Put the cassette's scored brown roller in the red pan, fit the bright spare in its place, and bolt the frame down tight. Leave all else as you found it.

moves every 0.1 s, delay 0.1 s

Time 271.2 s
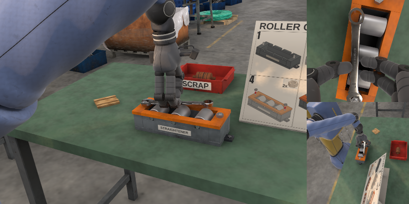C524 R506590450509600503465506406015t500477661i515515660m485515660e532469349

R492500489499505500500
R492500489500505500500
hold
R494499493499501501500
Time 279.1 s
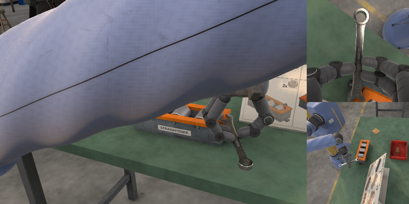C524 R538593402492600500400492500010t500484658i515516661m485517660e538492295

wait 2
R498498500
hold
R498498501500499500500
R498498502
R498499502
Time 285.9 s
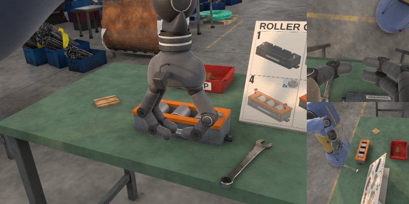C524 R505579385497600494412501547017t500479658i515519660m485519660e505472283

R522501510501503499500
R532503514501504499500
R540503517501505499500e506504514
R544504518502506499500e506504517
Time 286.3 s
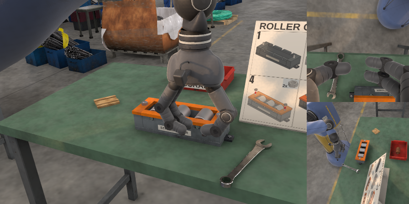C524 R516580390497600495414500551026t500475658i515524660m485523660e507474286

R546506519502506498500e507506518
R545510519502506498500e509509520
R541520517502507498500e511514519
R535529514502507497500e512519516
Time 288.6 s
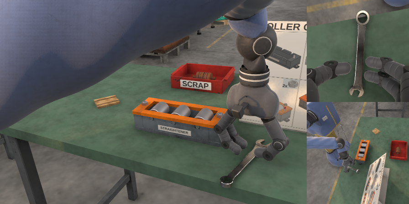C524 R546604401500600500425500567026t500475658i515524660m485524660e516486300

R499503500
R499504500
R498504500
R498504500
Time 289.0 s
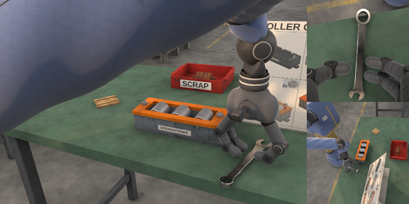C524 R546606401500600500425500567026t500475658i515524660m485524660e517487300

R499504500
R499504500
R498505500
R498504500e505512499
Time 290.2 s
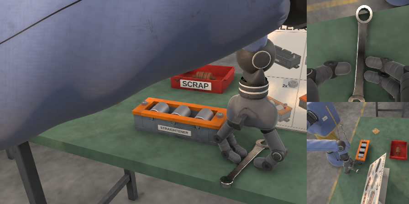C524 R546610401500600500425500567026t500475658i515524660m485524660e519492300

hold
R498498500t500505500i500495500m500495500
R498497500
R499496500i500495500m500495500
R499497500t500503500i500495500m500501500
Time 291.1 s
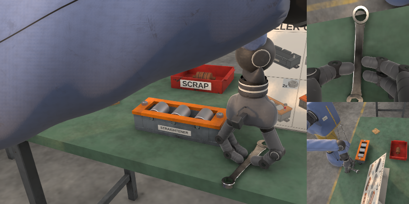C524 R546609401500600500425500567014t500482659i515516660m485521660e519492300

Rt500501499i500496499m500497499
Rt500501499
hold
Rt500502499m500498500
Ri500497499
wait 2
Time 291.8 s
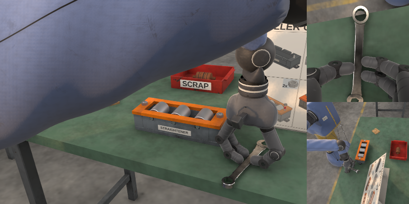C524 R546609401500600500425500567011t500483658i515516660m485517659e519492300

R499499501i500496499
Rt500503499
hold
hold
Rt500504498i500496498m500498499
hold
Rt500505497i500495498m500498499
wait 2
Rt500506497i500493498m500497499
R499498500
Rt500507496i500493497m500496498
R499497500
hold
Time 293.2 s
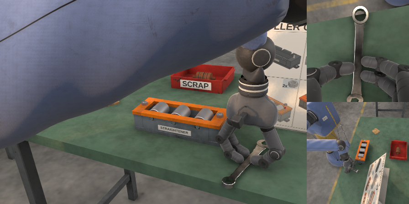C524 R546609401499600500425500567011t500483659i515515660m485516659e519492300

R499496500
R498493500
R498489500
R498485500
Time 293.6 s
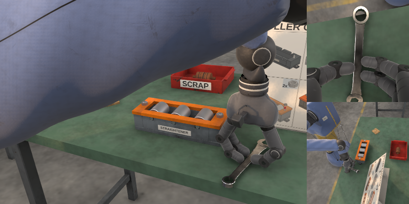C524 R546608401500600500425500567011t500483659i515515661m485516659e518491300

R499482500
R499475500
R498468501e494486500
R490462503e492482500
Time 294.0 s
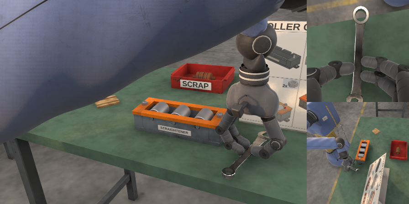C524 R546601401500600500425500567011t500483659i515515661m485516659e517489299

R480461504t500508496i500492496m500496499e492483500
R467472507499499500500e495488501
R456485510500498500500e497492503
R451495511e498495505
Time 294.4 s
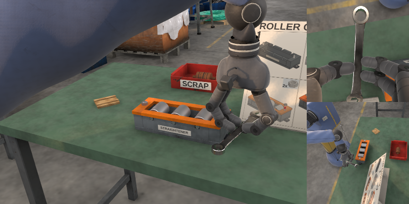C524 R538587403500600500425500566010t500483659i515515661m485516660e514481298

R453498510500499500500
R459500508
R467503507500499501500
R480508504
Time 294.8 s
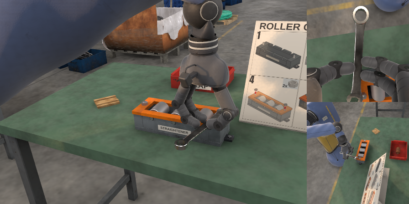C524 R520587407501600500424501565010t500483659i515515661m485516660e513479300

R490511502500499501500
R496511500
R498509500e503505501
hold
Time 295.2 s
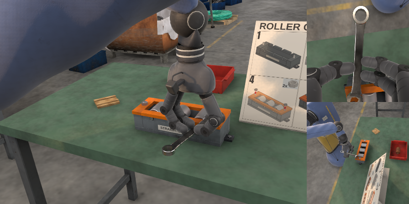C524 R514591409500600500423500564010t500483659i515515661m485516660e514481302

hold
hold
R499499500
hold
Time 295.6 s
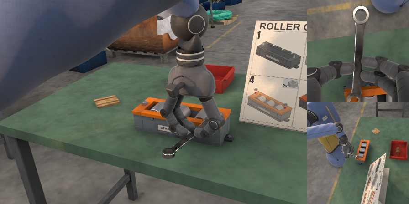C524 R514593409500600500423500564010t500483659i515515661m485516660e514481302

hold
R500498502
R501498505499499499500
R501498506
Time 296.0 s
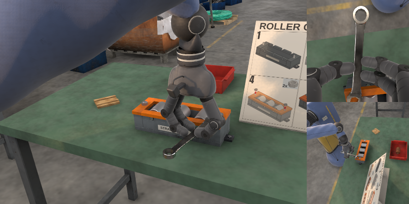C524 R515593409500600500423500564010t500483659i515515661m485516660e514481303

R501498506499499498500
R501498504
hold
hold
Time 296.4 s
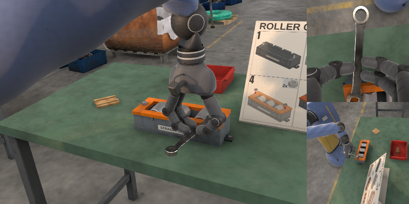C524 R516593411502600499422502563010t500483659i515515661m485516660e514480306

hold
hold
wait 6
R499498500
R500498500499499500500
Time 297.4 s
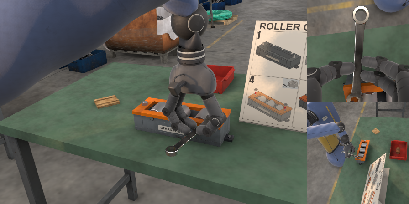C524 R516593411502600499422502563010t500483659i515515661m485516660e514480306

R500498501499500500500
R500498502
R501498502500500500500
R498498500500500500500
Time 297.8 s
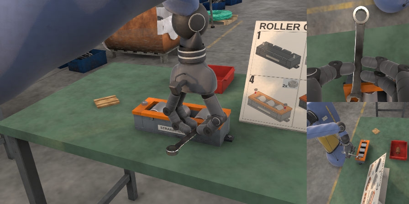C524 R517593412502600498422503563010t500483659i515515661m485516660e514480307

hold
hold
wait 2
R499499500
R500499501500500499500
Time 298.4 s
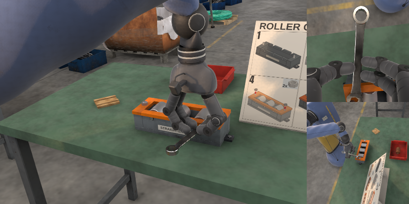C524 R516593411502600498422502563010t500483659i515515661m485516660e514480307

R500499501499499497500t500508495m500497499
R499498502498500497500
R497498503498502498500
R498498503
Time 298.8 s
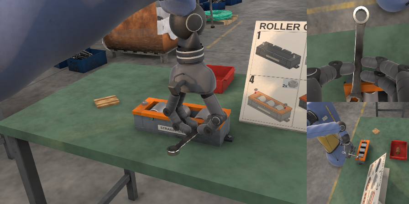C524 R517593412504600496423506563010t500483659i515515661m485516660e514479309

R501499500500498500500
R503498498500495500500
R503498498500495500500
R501498501500499499500
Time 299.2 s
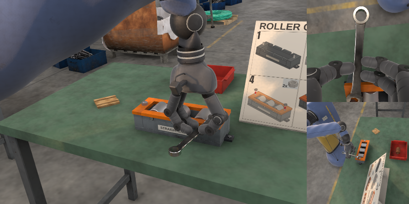C524 R518593412505600496421506561010t500483659i515515661m485516660e514479310

R500498504500502499500
R500498505500502500500
R501498503500501500500
R502498502
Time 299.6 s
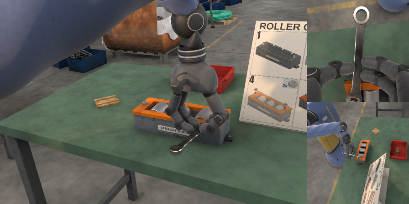C524 R518593413505600496422506562010t500483659i515515661m485516660e514479311

R502498503
R502498503
R502498503
R501498502
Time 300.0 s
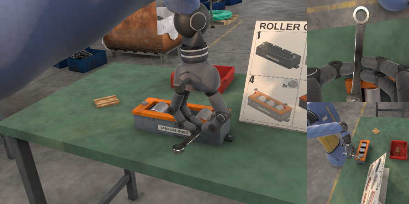C524 R520593414505600496422506562010t500483659i515515661m485516660e514479312

R498498500
hold
hold
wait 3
R499496500499500501500
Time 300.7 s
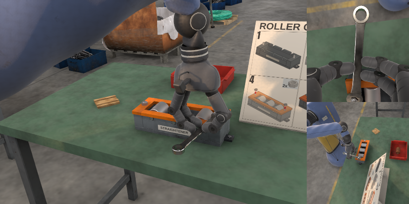C524 R520593414505600496422506562010t500483659i515515661m485516660e514479312

R500495501498499502500
R500494501498499502500
R499495501498500501500
R499495501498500501500e497495508
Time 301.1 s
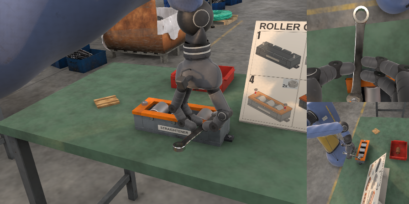C524 R520592414502600494421506562010t500483659i515515661m485516660e514479313

R499496501498500502500e496492509
R499496501
R499497500499500500500
hold
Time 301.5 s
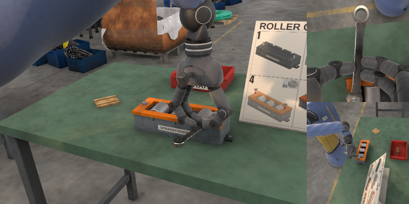C524 R520591414500600492422505562010t500483659i515515661m485516660e512476316

hold
R495498504501506500500
R492498507501512501500
R491499509501514502500
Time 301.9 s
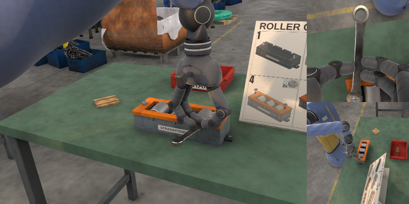C524 R519591415500600492425505566010t500483659i515515661m485516660e513476316

R490499510502514502500
R491498511502515501500
R492498511502515501500e503506502
R492498512502515502500e503506500
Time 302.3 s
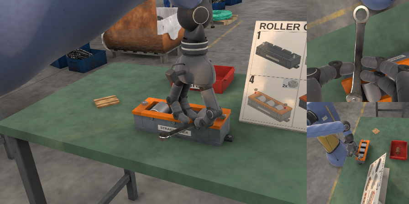C524 R516591419496600494441502581010t500483659i515515661m485516660e514479317

R493498511502513502500e503507500
R495498508502508501500
R497498504501503500500
hold
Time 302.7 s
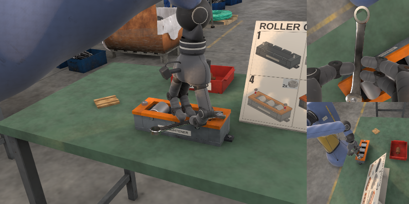C524 R514591422494600497455499589010t500483659i515515661m485515660e515480317

hold
R496498507500506500500t500504498i500496498m500499500
R494498512500512500500t500501500i500499500m500500501
R494498515500515500500t500501500m500499500
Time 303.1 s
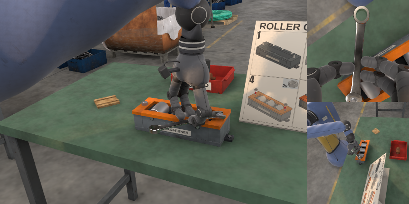C524 R514591424494600498461500592011t500482660i515515661m485515660e515480318

R495498515500515500500i500501500
R496498515500515500500t500503498e501503511
R497497515500515500500
R497497515500516499500t500505497
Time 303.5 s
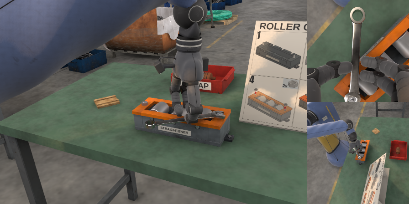C524 R512591429493600498482500598014t500478662i515515660m485515660e515482323

R498498516500516499500t500507496e498497511
R499498516500515500500t500509495e494490512
R500497516500516500500t500510495e495493512
R501497516501516500500t500511494e499501510
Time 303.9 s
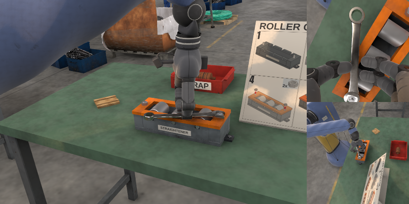C524 R513591435493600499505501600015t500477662i515515660m485515660e514480328

R502498516501515500500t500512493
R503497517500516500500t500513493
R504497517500516499500t500514492
R505498517500515499500t500515491
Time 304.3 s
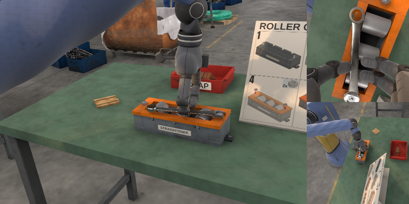C524 R514590440493600500528502596015t500477662i515515660m485515660e514480332

R506497516501515500500t500516490
R507497516501516500500t500517490
R508497515501516499500t500518489e500504510
R509497516500515499500t500519488
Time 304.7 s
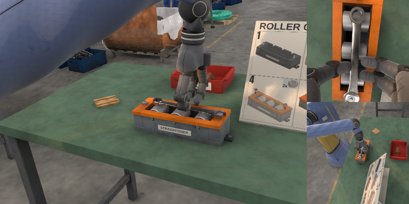C524 R517590445493600502549502587016t500477662i515515660m485515660e515483335

R509496515500514500500t500520487
R507497511501509500500t500521486
Rt500522485
Rt500523484
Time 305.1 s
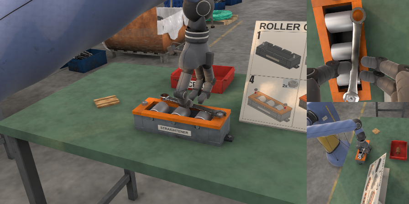C524 R519590447493600502563503578015t500477662i515515660m485515660e515484338

Rt500524484
Rt500524483
R502496507501501499500t500524483
R504496508501503499500t500523483
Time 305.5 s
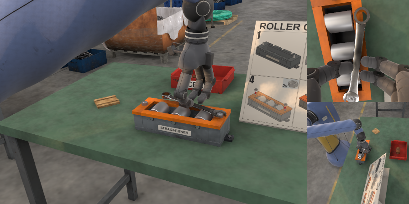C524 R519591447493600503563502577012t500480661i515515660m485515660e515484338

R505496508501505500500t500523483
R506496509501507500500t500523482
R506495509500506499500
R505495508500503499500
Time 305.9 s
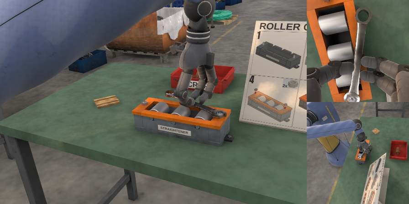C524 R520591448493600503570502572011t500482660i515515661m485515660e515485338

hold
Rt500523481
hold
R503496506501501499500
R504497507501504499500t500523481i500499500
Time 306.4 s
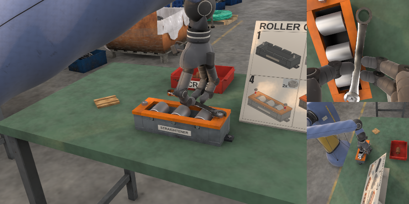C524 R521591449494600503571502570011t500482660i515516661m485515660e515485339

R506497507501507500500
R507497508500509500500t500522481
R507497508500508500500t500522481e500501504
hold
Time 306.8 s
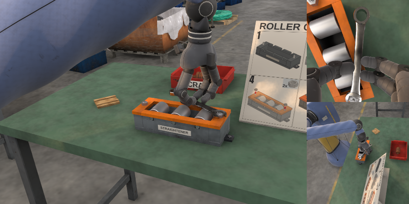C524 R522591449494600503578503562010t500482659i515515661m485515660e516487339

R505496506501501499500t500522481
hold
hold
R505497507501502500500m500498499
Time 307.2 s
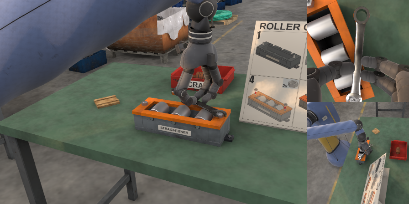C524 R522591450495600504580502560010t500483659i515515661m485515660e516486339

R507497507500504500500
R507497508500504499500t500522482
R507497508501504499500
R506496507501503500500
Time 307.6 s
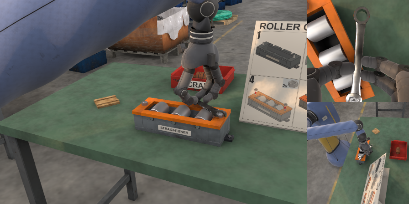C524 R523591450495600504583502555010t500483659i515515661m485516660e516487340

Rm500497499
Rt500521483i500498500
hold
Ri500498499
R505497506501501499500t500521484
R507497506500503499500m500497498
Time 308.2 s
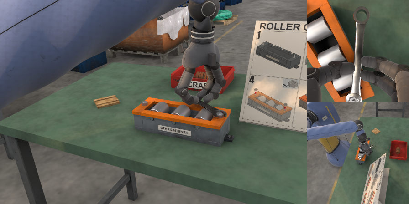C524 R524591451494600505584502554010t500483659i515515661m485515660e516487340

R507496507500503499500t500521485m500496498
R507497507501503500500
R506497506501502500500t500521485
Ri500500499
